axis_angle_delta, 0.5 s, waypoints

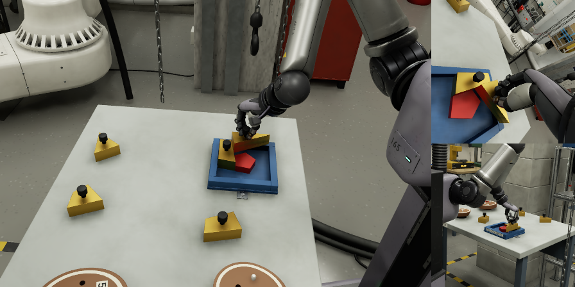R 374 -215 74, 3 -1 -100, 40 -92 2, 7, tips 12 29 104, 21 49 105, 5 48 105, -8 32 50. Base. Camera 596 491 637, -16 -76 -63, -98 18 4

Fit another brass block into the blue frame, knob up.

position: 0.0 0.0 -2.5; rotation: 0.32 -0.22 0.92 0.3; gripper: 0.0; thumb: 0.3 1.4 -0.5; index: -0.2 -0.8 -0.3; middle: 0.0 -0.6 -0.4; ring: 0.0 0.1 0.0
base: 0.0 0.0 0.1
